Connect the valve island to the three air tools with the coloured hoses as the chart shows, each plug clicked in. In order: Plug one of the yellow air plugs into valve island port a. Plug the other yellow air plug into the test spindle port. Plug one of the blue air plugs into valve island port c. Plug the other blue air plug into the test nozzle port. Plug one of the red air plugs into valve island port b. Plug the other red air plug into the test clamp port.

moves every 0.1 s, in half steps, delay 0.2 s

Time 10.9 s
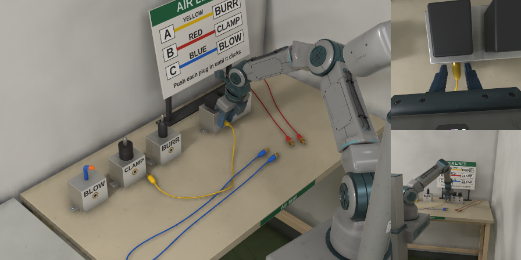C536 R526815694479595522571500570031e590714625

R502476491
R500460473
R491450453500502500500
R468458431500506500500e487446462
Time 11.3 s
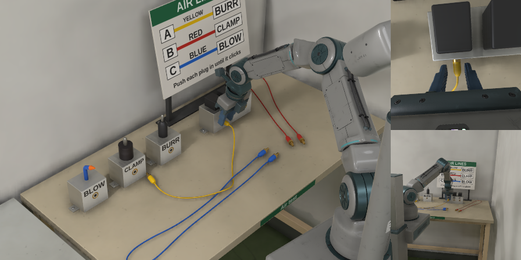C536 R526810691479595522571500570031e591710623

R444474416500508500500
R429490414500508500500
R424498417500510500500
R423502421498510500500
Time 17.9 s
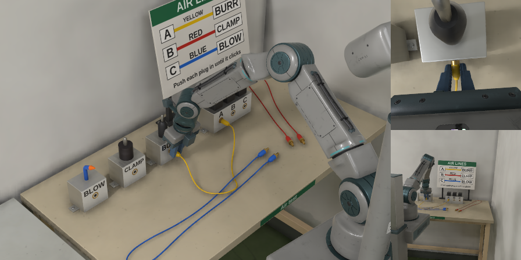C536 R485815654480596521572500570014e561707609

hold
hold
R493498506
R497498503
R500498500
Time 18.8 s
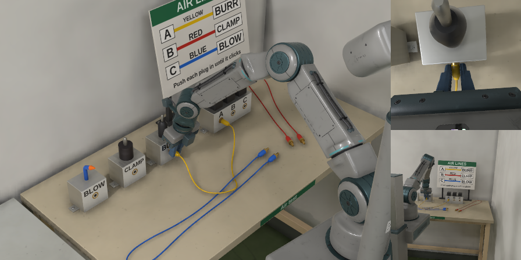C536 R485815654479595522572500570014e561706609

hold
hold
hold
R500498500
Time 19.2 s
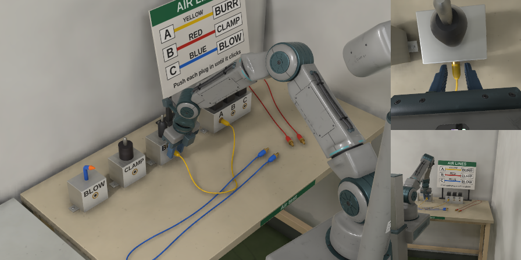C536 R485815654479595522572500570031e561706609

R503488497
R509478496
R526462490500506500500
R546450487500516500500
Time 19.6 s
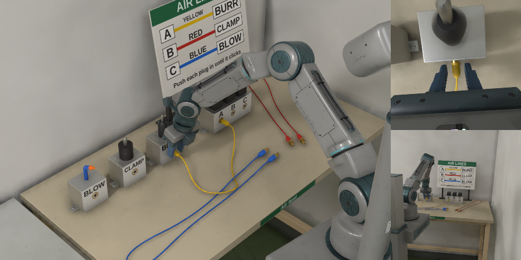C536 R486813653479595522572500570031e562704608

R572456494500532500500
R595474501500546500500
R603490509498558500500e523456464
R604498517498566500500e514468470
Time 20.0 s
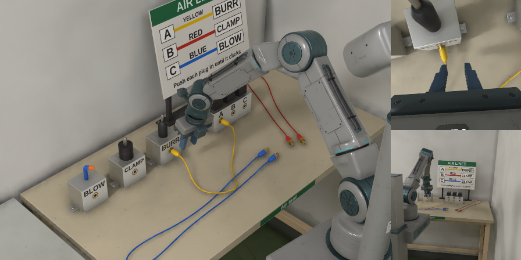C536 R501804652484595527585500552031e568692599

R606504523500568500500e504478474
R604508523500568500500e502486481
R602512526500570500500e500494492
R602516526500570498500
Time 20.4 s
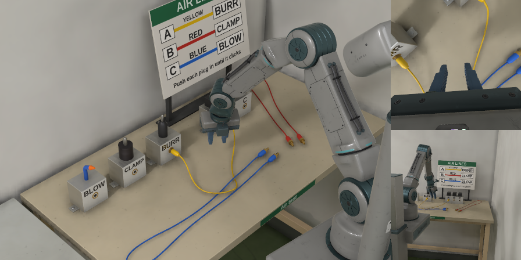C536 R527805657500595531600501497031e570686594

R598520525500568498500
R594524524500564500500
R580526519500554500500
R562526512500544500500
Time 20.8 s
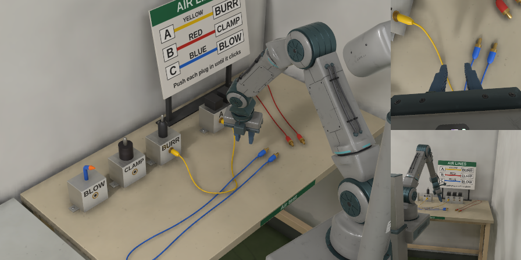C536 R548810662515595527586500449031e570687595

R541520507500530500500
R524512505500518500500
R511504504
hold
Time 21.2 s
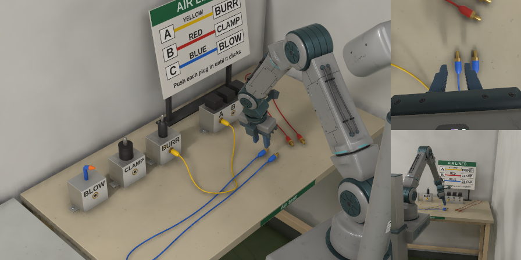C536 R556813663520595523574501433031e569690598

hold
R500510498500500498500
R497522497
R497530497
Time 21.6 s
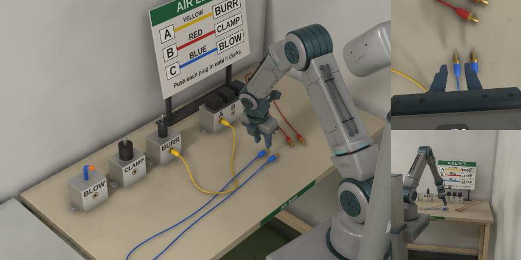C536 R556815663521595523574500433031e569690598

R499534496
R500532498
R500526500
R500516500
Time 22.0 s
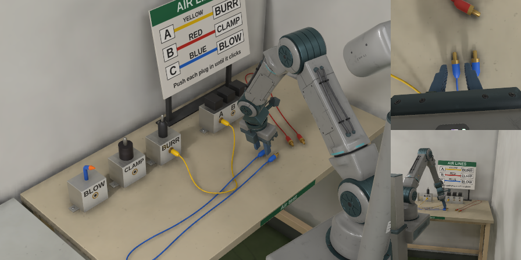C536 R556821662521595523574500433031e565694601

R500510500
hold
hold
R500504500500500500468
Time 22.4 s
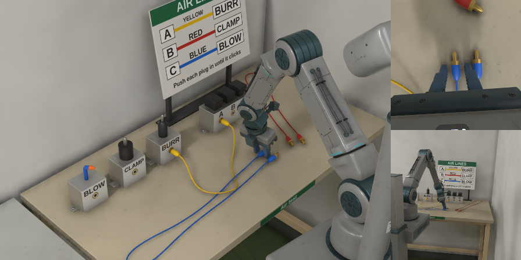C536 R556823663521595523574500433032e564696601

hold
hold
hold
hold
hold
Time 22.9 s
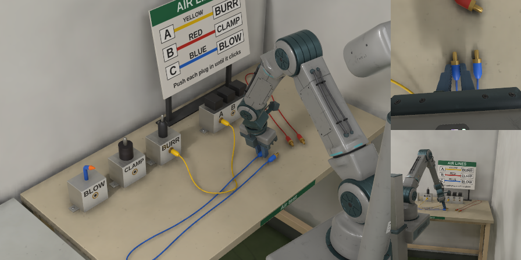C536 R556823662521595523574500433015e564695601

R500494500
R500482502
R500462508500494500500
R500446518500484500500e539472493
R505446538500468500500
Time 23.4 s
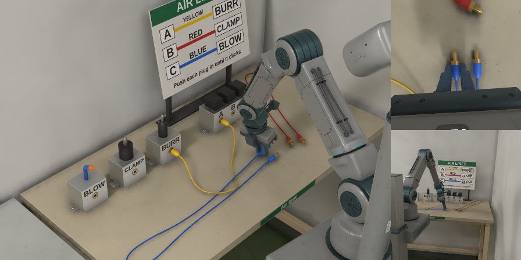C536 R556820663521595523575500434015e566693600

R509456555500454500500
R513474565498442500500
R514488571500434500500
R517500574500432500500
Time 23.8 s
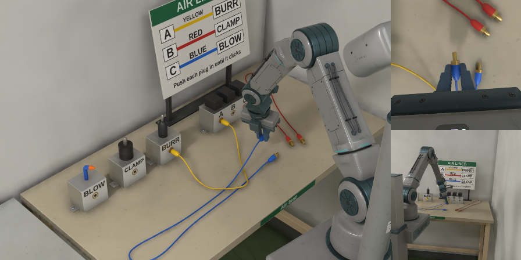C536 R557810674512595528593499462015e578690603

R515508573500430500500
R508512572500430500500
R500514572500432500500
R491514568500432500500e581572559
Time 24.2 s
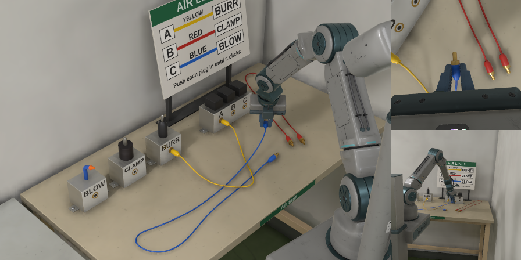C536 R560811690497595530599499514015e595697614

R484516563500434502500e570580556
R482514555500444502500
R481512541500456500500
R483506526500470500500
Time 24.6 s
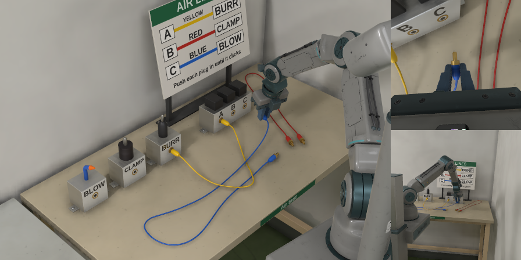C536 R558814702484595525584500554015e609713625

R491504514500482500500
R495502505
R496500501502498500500
hold
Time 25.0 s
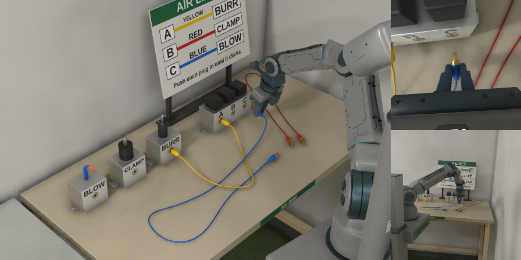C536 R555815708479595521572501570015e610720629

hold
R497498505
R490498510498498500500
R487498513
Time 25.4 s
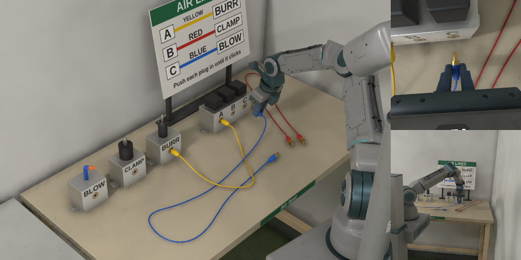C536 R554815708479595522572500570015e609720629

R487498513500500500500
R487498513
R488500511
R490502510
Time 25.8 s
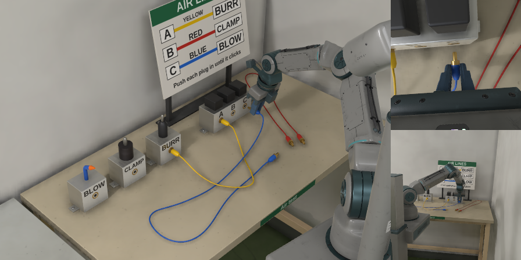C536 R552815711479595521571500570015e607723630

R492502510
R490500510
R486498511
R487498513
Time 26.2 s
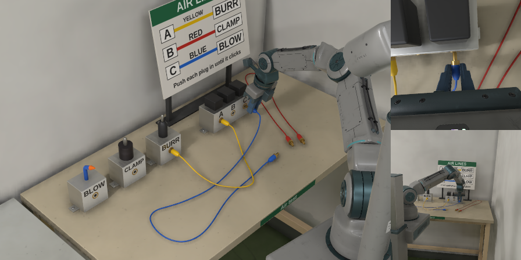C536 R550815713479595521571500570015e604726631

R485498516
R485498516
R483498516
R485498516
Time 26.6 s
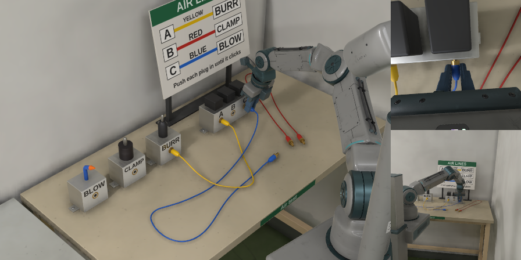C536 R548815715480596520571501570015e602728632

hold
R490498510
hold
hold
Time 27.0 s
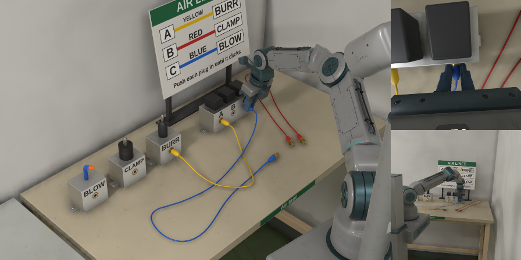C536 R547815715480596520571501570015e601729632

R493498506
R497498503
R498498500
R502498500
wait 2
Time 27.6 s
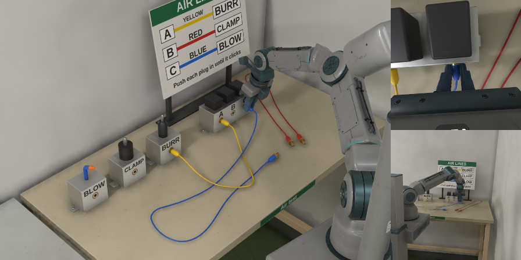C536 R547815715479596521571500570014e602728632

R500498498500500500517
hold
R502498500
hold
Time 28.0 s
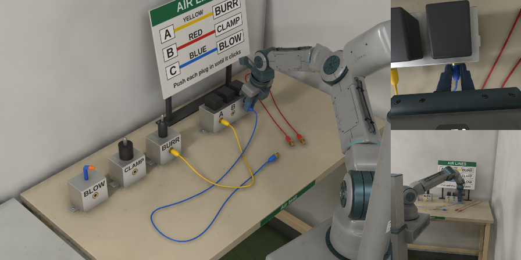C536 R547815715479596521571500570032e602728632

R502498500
R501490496
R504478491
R512464481500506502500
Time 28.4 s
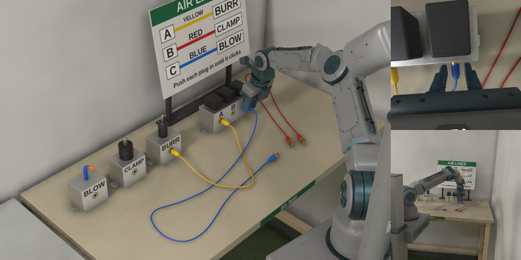C536 R548815715479595521571500570031e602727632

R519454465502516502500
R526458445502532502500e523412456
R528470426503546503500
R528486416505558503500
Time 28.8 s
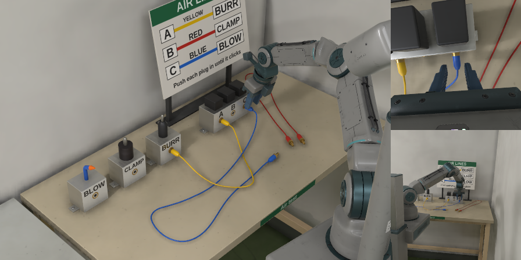C536 R551806710480595524577500564031e606713625

R525496410507564503500
R520504407507568503500
R520506409504570501500
R519510412504570501500
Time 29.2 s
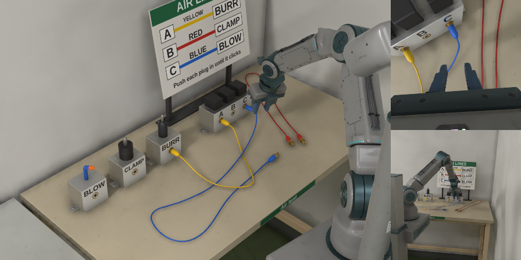C536 R556804691491593535597500524031e595692609

R517516412506570499500
R515522412505568497500
R514524419505564497500e415500450
R514526433505556495500e433508466
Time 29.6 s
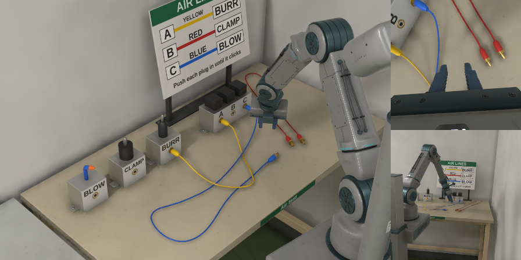C536 R561807669513591539594501466031e573685594

R511526448503546495500
R507522466503530497500
R505516478502518498500
hold
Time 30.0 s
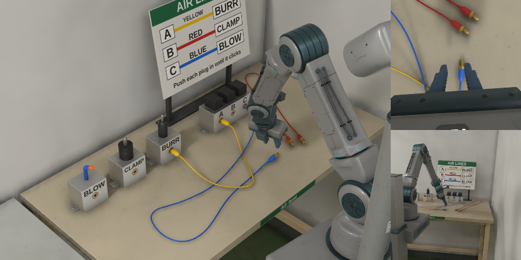C536 R563812658527590535579500438031e562687588

hold
R500500500
hold
R500502500
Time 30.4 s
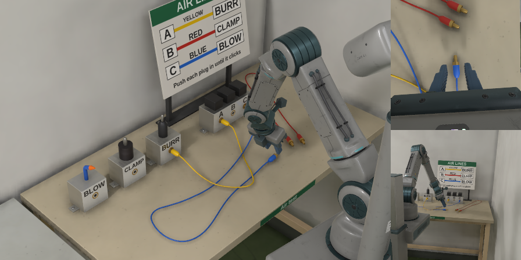C536 R563813656530589534575500434031e560687588

R500510500500502500500
R500520500
R498528500500502500500
R498532500
R500532498
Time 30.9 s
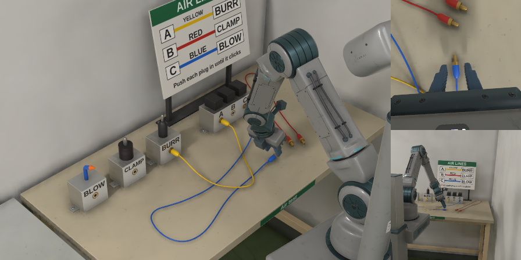C536 R563817656530589534574500433031e558690590

R500526498
R500516500
R500510500
hold
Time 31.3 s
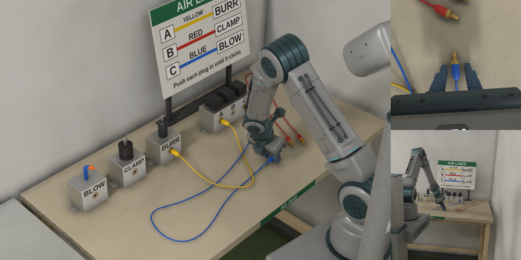C536 R563823656530589533574500433031e554694591

hold
R500504500500500500468
hold
hold
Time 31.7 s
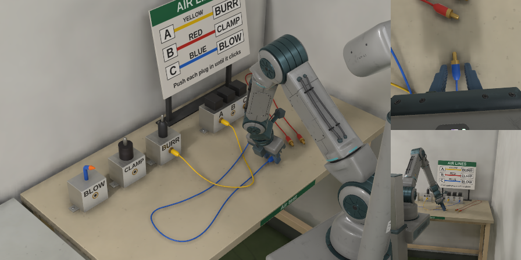C536 R563823656531589534574500433015e554694591

hold
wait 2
R503494495
R504480489
R495460470500496500500
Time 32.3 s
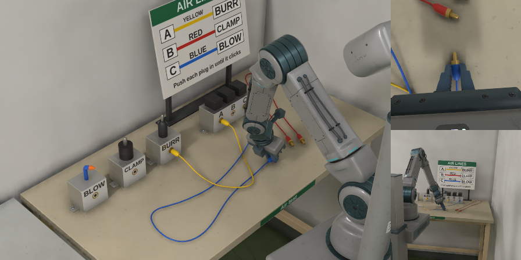C536 R563822655531589534574500433015e554694591

R481446451500492500500
R455448436500484500500e519452440
R431458430500476500500
R414472429500468500500
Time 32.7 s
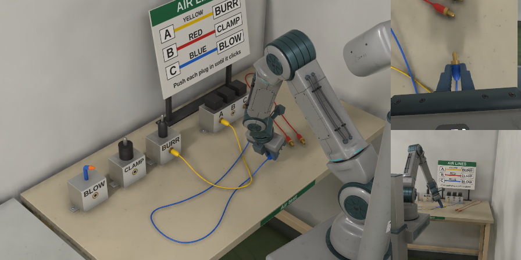C536 R558812646528589536579500438015e558685581

R406482431498466500500
R403490436498464500500
R402494438500464500500
R400498439500464500500
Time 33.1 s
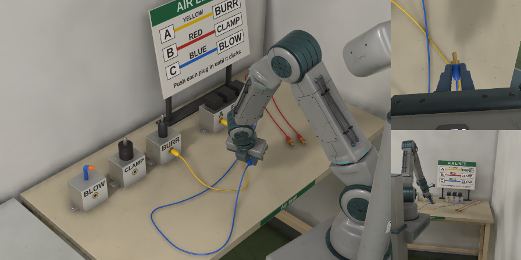C536 R536807630516589542593500463015e556680569

R398498441500462500500
R399500445500462500500e483506481
R397502444500464500500
R395504446498464502500
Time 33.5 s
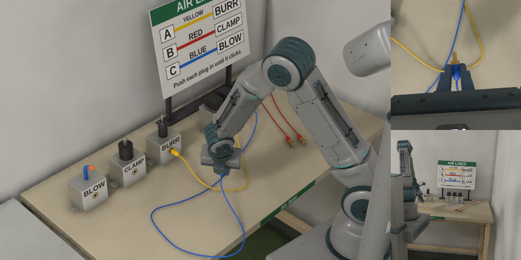C536 R516807618506589545599500487015e552681562

R396504448498462502500
R396504450500462500500
R393506453500462500500
R391508455500464500500
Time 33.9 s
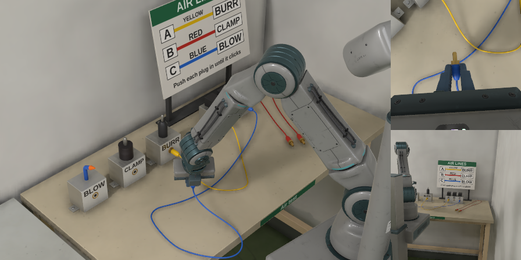C536 R493808607493589544599500515015e546685559

R392508459500464502500
R389510462500462502500
R388512466500462502500e464542523
R390512476500464500500
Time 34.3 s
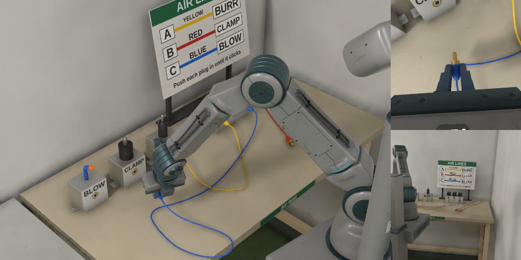C536 R466811597480589540589500545015e538692560

R394512485498466500500
R408512490498470502500
R428512498500476502500
R451508503500484502500
